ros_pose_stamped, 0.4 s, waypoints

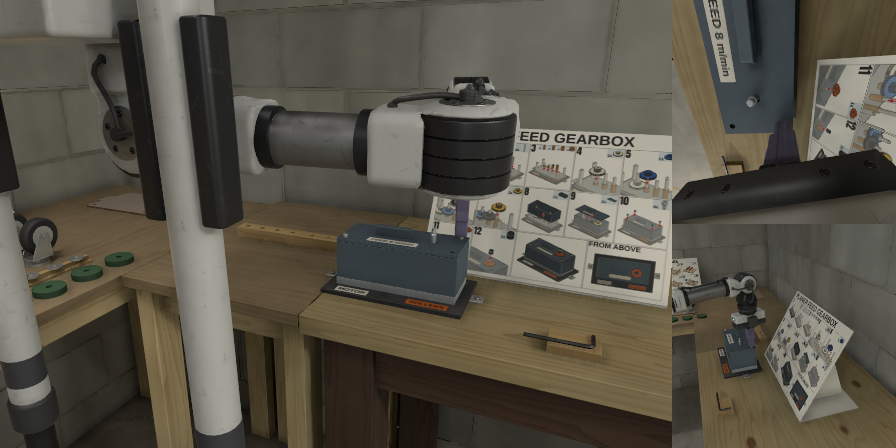R 625 -295 114, 2 0 -100, 98 22 2, 0. Base. Camera -237 -459 399, 86 41 -31, 42 -91 -1
pose: {position: {x: 0.6254, y: -0.2946, z: 0.1139}, orientation: {x: 0.625, y: 0.781, z: 0.005, w: 0.009}}
gripper: {position: 0.0000}
base: {forward: 0.0000, left: 0.0000, turn_left: 0.000}

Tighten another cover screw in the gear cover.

pose: {position: {x: 0.6254, y: -0.2947, z: 0.0959}, orientation: {x: 0.762, y: 0.647, z: 0.002, w: 0.001}}
gripper: {position: 0.0005}
base: {forward: 0.0001, left: 0.0000, turn_left: 0.000}
